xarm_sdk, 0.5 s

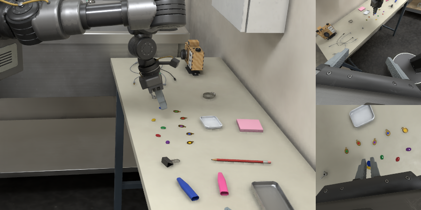R 399 -523 863, 18 -32 -93, -86 -51 0, 12. L 526 24 1047, -3 -78 -62, -90 29 -32, 110. Camera -1019 -1213 1571, 82 41 -41, 47 -88 5
right.set_servo_cartesian([398.6, -523.2, 863.4, 179.7, -21.6, -59.5])
right.set_gripper_position(96)
left.set_servo_cartesian([526.3, 23.6, 1046.7, -152.8, -45.4, -127.9])
left.set_gripper_position(850)

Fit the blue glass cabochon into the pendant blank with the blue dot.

right.set_servo_cartesian([352.4, -612.8, 840.1, 179.8, -16.7, -52.9])
right.set_gripper_position(86)
left.set_servo_cartesian([526.3, 23.8, 1046.7, -152.8, -45.4, -127.9])
